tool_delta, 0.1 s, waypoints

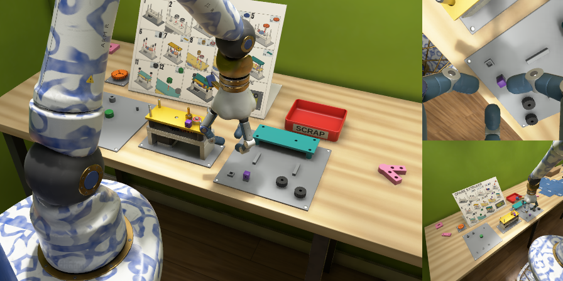R 39 608 764, 0 100 1, 100 0 1, 33, tips 0 -24 132, 21 12 132, -21 12 133. Base. Camera 694, -1 62 79, 100 1 0

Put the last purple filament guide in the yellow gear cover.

R478530533499501546499t500500500i499499500m500500500 B500500500
